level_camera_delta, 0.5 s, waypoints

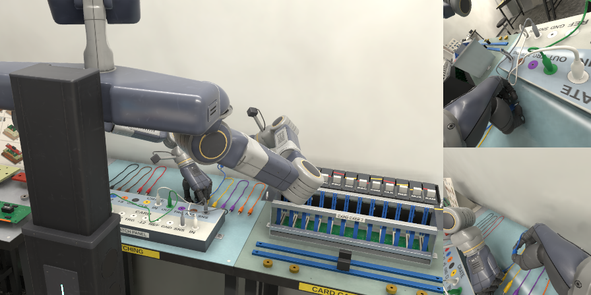R 19 660 1441, -74 64 -20, -13 16 98, 0, tips 12 37 124, 16 56 125, 7 45 63, -10 43 56, -22 42 51. L -76 789 1361, 0 100 -1, -69 1 73, 6, tips 18 -32 107, 18 -62 108, 6 -43 73, -10 -41 66, -22 -39 59. Base. Camera 787, 0 39 92, 100 -1 0

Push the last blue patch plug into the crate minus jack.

R500500500t507528487i506472486m500500500r500500500l500500500 L500500500500500500494t500495500i501506500m500500500r500500500l500500499
